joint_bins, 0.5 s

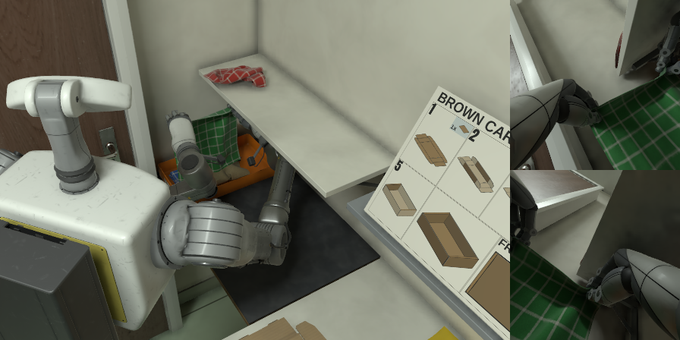R joints 38 6 3 71 122 -50 -92, 776 5 261, 50 86 -12, 6 10 99, 0, tips 17 40 135, 25 54 136, 6 53 136, -11 51 132. L joints 29 5 -45 96 -72 -98 69, 627 120 249, 64 56 -53, -40 -35 -85, 0, tips 19 -54 133, 25 -69 135, 7 -68 135, -11 -64 132. Torso joints 737. Base. Camera -462 -523 1108, 72 27 -64, 34 -94 -1

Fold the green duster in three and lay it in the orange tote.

146 119 138 96 128 119 111 0 128 128 128 128 128 128 128 128 128 128 128 128 130 136 138 124 135 137 133 0 128 128 128 128 128 128 128 128 128 128 128 128 128 128 128 128
